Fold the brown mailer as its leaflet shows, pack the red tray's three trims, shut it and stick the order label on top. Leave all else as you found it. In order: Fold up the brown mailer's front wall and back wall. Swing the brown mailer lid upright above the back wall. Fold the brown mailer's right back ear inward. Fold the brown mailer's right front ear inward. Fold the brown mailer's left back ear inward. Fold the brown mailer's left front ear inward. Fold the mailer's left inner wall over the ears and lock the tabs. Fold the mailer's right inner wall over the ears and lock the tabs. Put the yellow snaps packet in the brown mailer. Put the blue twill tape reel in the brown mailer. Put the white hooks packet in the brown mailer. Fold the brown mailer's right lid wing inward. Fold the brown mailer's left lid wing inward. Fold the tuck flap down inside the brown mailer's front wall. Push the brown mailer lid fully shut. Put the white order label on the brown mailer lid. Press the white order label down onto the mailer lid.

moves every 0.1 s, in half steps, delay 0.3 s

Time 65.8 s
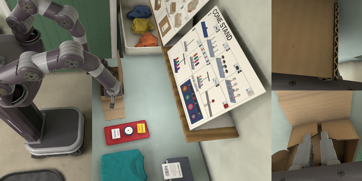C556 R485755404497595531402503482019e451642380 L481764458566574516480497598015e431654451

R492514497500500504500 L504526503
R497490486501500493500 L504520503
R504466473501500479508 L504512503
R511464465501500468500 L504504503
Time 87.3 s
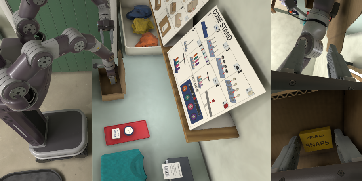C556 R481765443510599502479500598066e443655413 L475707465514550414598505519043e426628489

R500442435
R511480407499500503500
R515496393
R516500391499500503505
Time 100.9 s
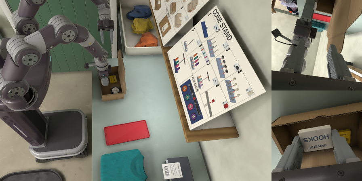C556 R472750428505600500479501598055e439632402 L475707465514550414598504519043e426629489

R502542499502500499511
R499522498
hold
hold
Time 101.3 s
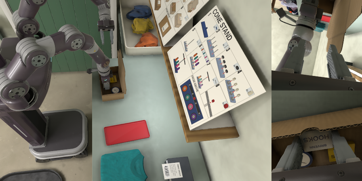C556 R473764430504600500479501598055e443646407 L475707465514550414598505519043e426628489

R499490498
R494452496
R487412493502498499500
R486400482507492496500
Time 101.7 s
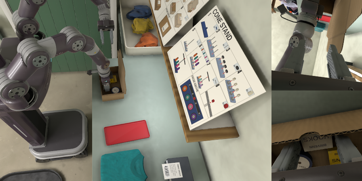C556 R473767430505600501479500598066e443649408 L475707465514550414598504519043e426628489

R492404471511486490496
R502436461515482477500
R508468455519480463497
R509486461517484462500
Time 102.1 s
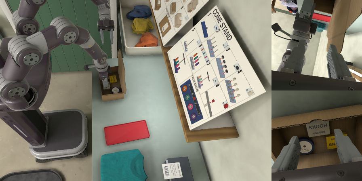C556 R471749428507600505475497597066e439634404 L475707465514550414598505519043e426629489

R507490470512488467500
R509490469509490469500
R509490466509490464500
R512492458512490453497
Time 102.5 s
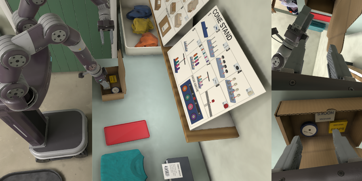C556 R473742420530593520461493592059e434624394 L475707465514550414598505519043e426629489

R513490455512492449500
R516488456510496445497
R519488454510500445500
R523488452510502445497
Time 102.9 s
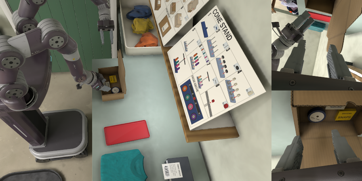C556 R476741412554578531452498588056e434626389 L475707465514550414598505519043e426629489

R527484452505492466500e480544431 Le500498500
R532482452496476497497
R534480453489464519500
R536480457488456529497
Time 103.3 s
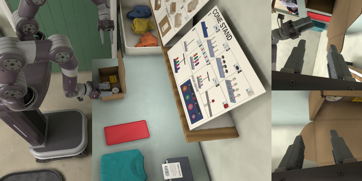C556 R480738403577552537452509587050e438639384 L475707465514550414598504519043e426629489

R538484460490452528500
R540486464491450522496
R540488473497450517500 L510498497
R539488480505448513497 L524496494
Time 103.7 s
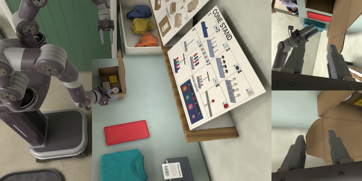C556 R487734395561559552431508572044e438632364 L475707465514550414598504519043e426628489

R538492492510446511500 L534496492
R539498505515446508500 L537496492500498500500
R540500513522448504500 L537498492
R540500516527452500497 L535496493
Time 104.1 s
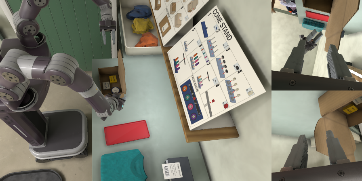C556 R498731388525566571407497536037e449631353 L479707465514550414598505519043e428630489

R538502517530460498500 L532496493
R534500518531468495500 L529496494501498497500
R530500518530474493500 L524496494
R516498514522484495500 L513496495
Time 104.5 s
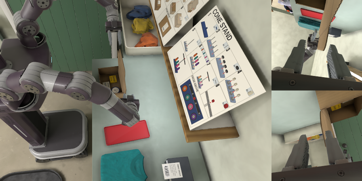C556 R508731391492553584400491496034e461650350 L487706463514550415598505519043e432633487

L504498498
R497498504504500498497
R496498502502502499497
hold
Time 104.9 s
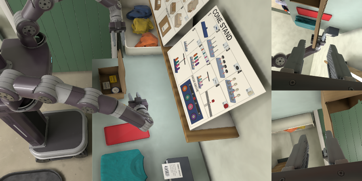C556 R514732393478538590403495478034e466676350 L492706462515550415598504520043e434635487

R498496501
hold
hold
hold
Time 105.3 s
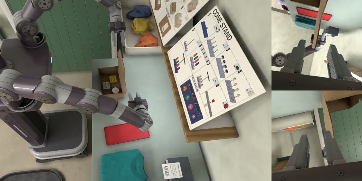C556 R513732394479537590402496479031e466677350 L492706462515550415598504520043e434635487

hold
R496498500
R494496501 L496498502
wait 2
L497498499
hold
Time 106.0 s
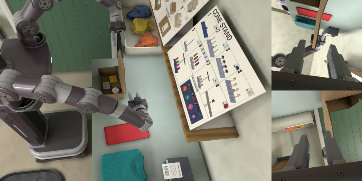C556 R513732394479537590402496479031e466676350 L492706462515550415598504520043e434635487

R496498502 L498504487
R496498506 L502516465500498500500
R497498511 L505526448
R496498513 L507530443
R495498512 L507530444
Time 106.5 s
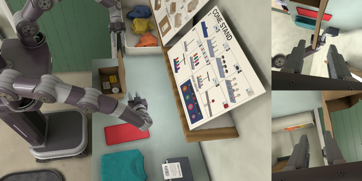C556 R513732394479537590402496479031e466675350 L492707460516550415598504520043e434635486

R497498511 L507530447
R497498513 L503524458500500500487
R496498513498500501500 L501510479
R496498513 L498500496500498500462
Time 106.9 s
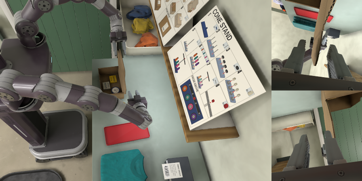C556 R513732397479537590402496479031e466674351 L494713449516550415598504521043e438637480

R496498513
R495498512501500502500 L498498501500500500500
R495498512 L498500501
R487498509 L497502499
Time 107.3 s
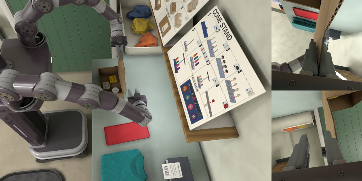C556 R513732400479538590402495479031e467673353 L495716444516550415598504521007e439639478

R467496506 L497504499
R454494508
R452496516
R457498531
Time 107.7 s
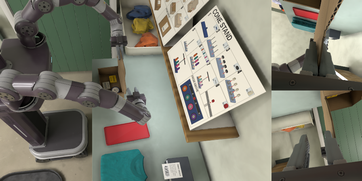C556 R510732402478537590402494479031e467672354 L495716444516550415598504521007e439639478

R468498543
R481498550
R489498553
R496498549
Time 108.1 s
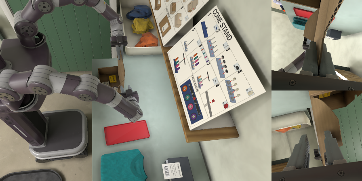C556 R502731405479537590402495479031e465662356 L495716444515550415598504520007e439639478

R499498537
R498498523500496500469
R498498514500488500500
R501500506500488500500
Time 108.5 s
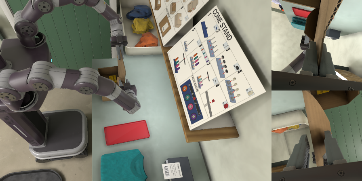C556 R499731415478537590402494479031e464659362 L495716444516550415598504521007e439639478

hold
hold
hold
R497502499 L496504497500500500523
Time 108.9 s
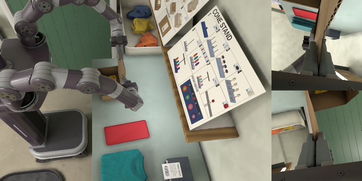C556 R499731418472537588404494472007e465662365 L495716444516550415598504521007e439639478

R497506499 L496502502
L491484531
L488462565500500500497
L483462581499500498500
R495508498501500497500 L481476582502502495486
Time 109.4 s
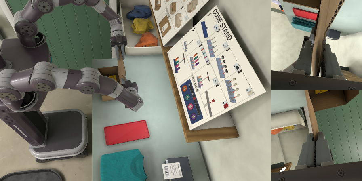C556 R499731418472537588404494472007e465663365 L495717444516550415598504521029e439639478

R484508495504500482500 L478508579507502487500
R474510493506500468500 L472540573508500480487
R469512491506498463500 L471556562510498475500
R469514491506498463500 L476562546511498474500
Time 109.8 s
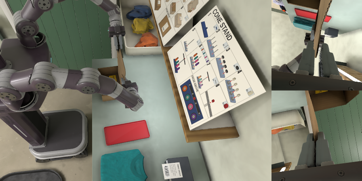C556 R499731418472537589404496472007e465663365 L491710461517550415598502521013e435636486

R478512493503500476500 L493564499513500473500
L503562458511500474500
R496508497500498496500 L488544455510500484500
R495510496501500493500 L464522469505498493500
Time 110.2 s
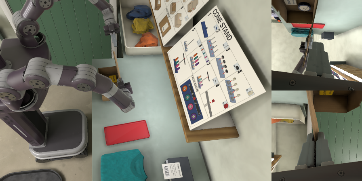C556 R493732417483538591407523473007e462655363 L485722474527552419596483521000e431641495

R493510495500500491500 L458514470
R494510496500502491500 L462514461501500497500
R497508499502504490500 L474512450501502497500
R494508501503504487500 L485512445501502497500
